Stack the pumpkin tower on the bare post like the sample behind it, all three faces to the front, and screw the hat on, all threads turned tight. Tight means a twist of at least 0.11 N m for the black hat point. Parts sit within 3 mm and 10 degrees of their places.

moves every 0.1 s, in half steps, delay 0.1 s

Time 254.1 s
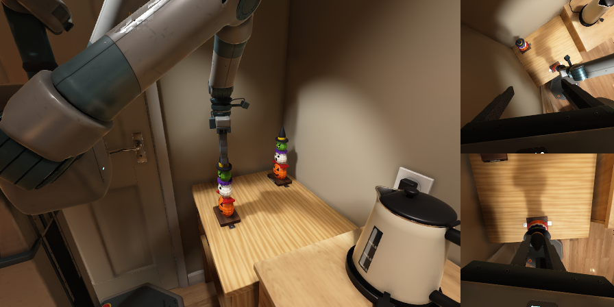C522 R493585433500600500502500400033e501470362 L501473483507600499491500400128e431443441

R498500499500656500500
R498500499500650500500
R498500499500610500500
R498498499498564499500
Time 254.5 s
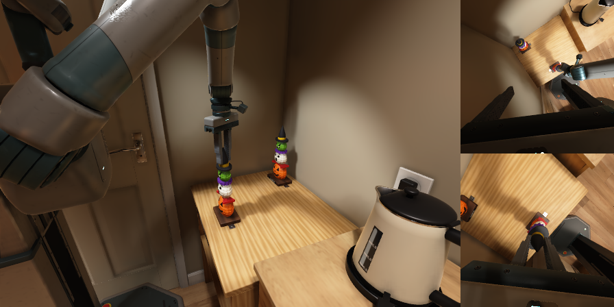C522 R493585432500600501428500431033e492462368 L501473483507600499491500400128e431443441

hold
R498498499500510500500
hold
hold
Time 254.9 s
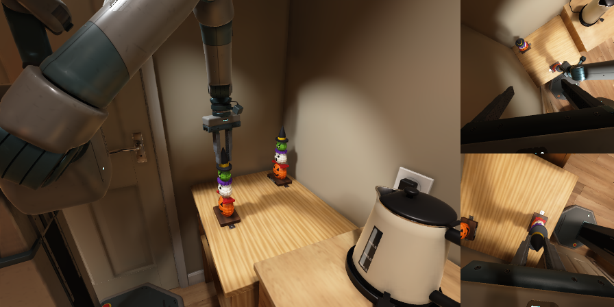C522 R493585432500600500416500445033e488459370 L501473483507600499491500400128e431443441

R497498500500500500510
hold
hold
hold
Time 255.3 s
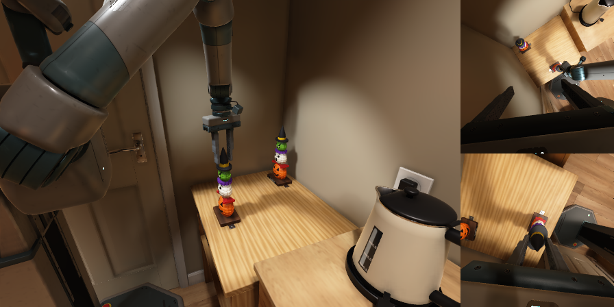C522 R493585433500600500416500446043e488459370 L501473483507600499491500400128e431443441

R498500499500492500500
R498500499500458500500
R498500499500416500500
R500498497500382500500
R498498499500364500500
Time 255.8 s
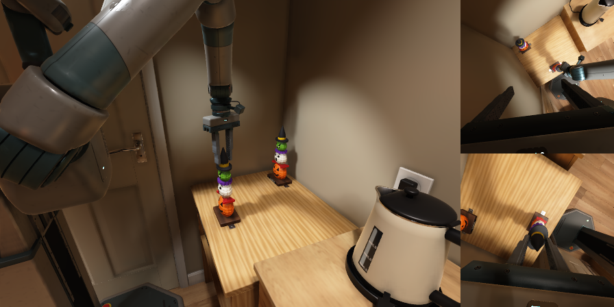C522 R493585433500600500427500432043e490461369 L501473483507600499491500400128e431443441

R500498497501358498500
R498498499501356498500
R498498499501356498500
R497498500500356500500e549558475
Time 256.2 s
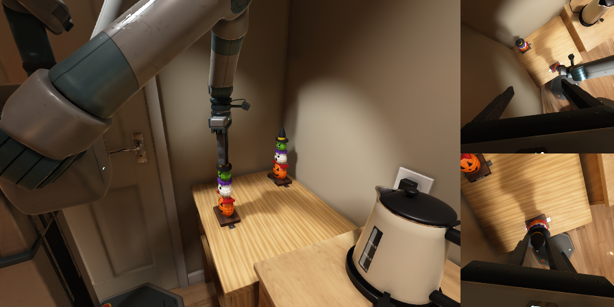C522 R493585432500600500492500400043e500468363 L501473483507600499491500400128e431443441

R498500499500356500500
R498500499500356500500
R498500499500356500500e537554481
R498498499500356500500
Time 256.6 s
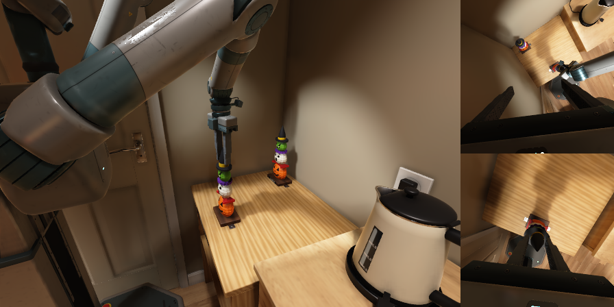C522 R493585432500600500564500423043e507477359 L501473483507600499491500400128e431443441

R498498499500356500500
R497498500500356500500e530550487
R497498500500356500500
R498498499500356500500
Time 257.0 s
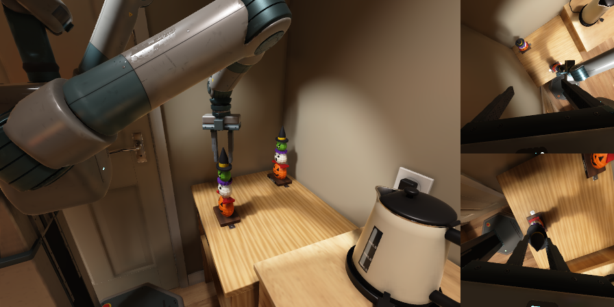C522 R493585432500600500599500490043e512484357 L501473483507600499491500400128e431443441

R498500499500356500500e522544491
R498500499500356500500
R497498500500356500500
R498498499500356500500e518542493
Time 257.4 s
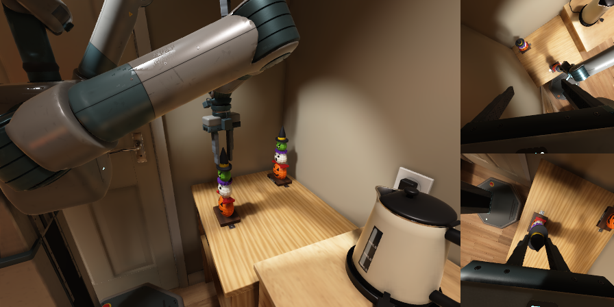C522 R493585432500600500578500562043e515491355 L501473483507600499491500400128e431443441

R497498500500356500500
R497498500500356500500
R498500499500356500500e514536495
R498498499500356500500
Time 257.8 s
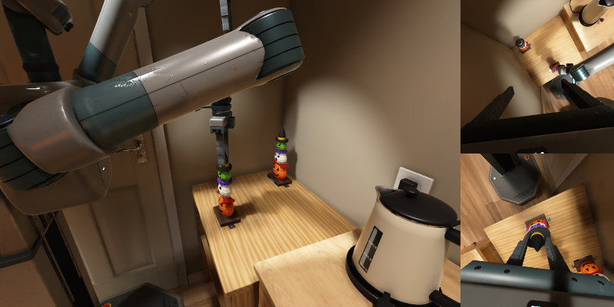C522 R493585432500600500513500599043e518497354 L501473483507600499491500400128e431443441

R498498499500356500500
R497498500500362500500e510528497
R498500499500398500500
R498498499500440500500
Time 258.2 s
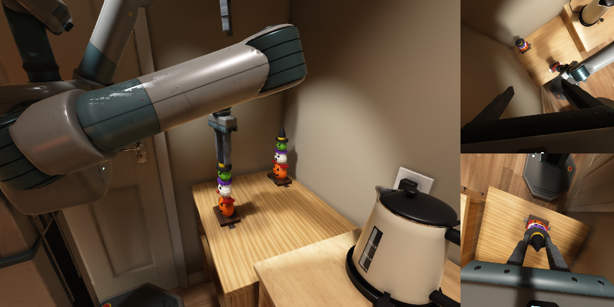C522 R493585432500600500440500580043e519502353 L501473483507600499491500400128e431443441

hold
hold
hold
R497500500
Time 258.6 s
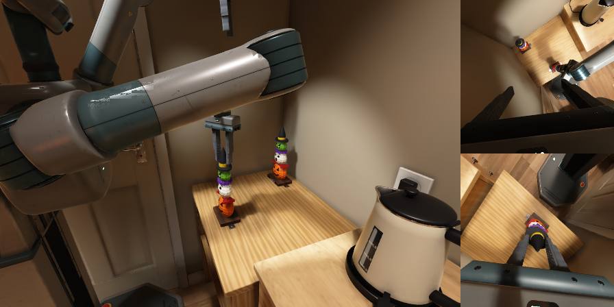C522 R493585432499600500422500562043e520503353 L501473483507600499491500400128e431443441

R497500500501500498484
hold
hold
hold
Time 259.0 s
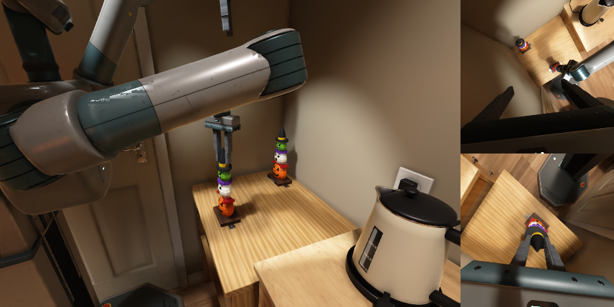C522 R493585432500600500421500562034e520503353 L501473483507600499491500400128e431443441

R498498499500508500500
R498498499500546500500
R498498499500592500500
R498498499500628500500e492478504
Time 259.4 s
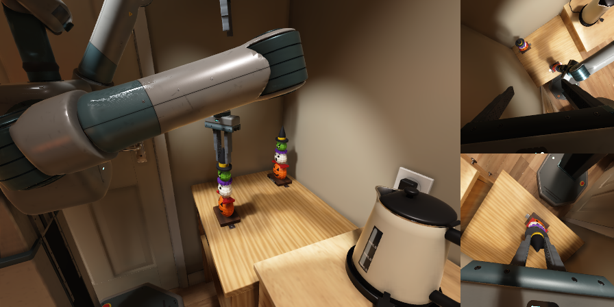C522 R493585432500600500425500566034e520503353 L501473483507600499491500400128e431443441

R498498499500646500500
R498498499500652500500e488466506
R498498499499654502500
R498498499499656502500
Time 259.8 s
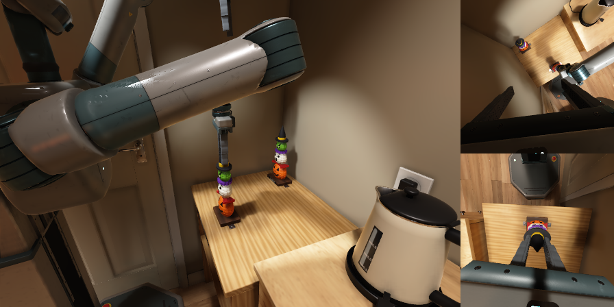C522 R493585433500600501487499599034e518499354 L501473483507600499491500400128e431443441

R498498499500656500500e484464508
R498498499500656500500
R498498499498656499500e480458513
R498498499498656499500
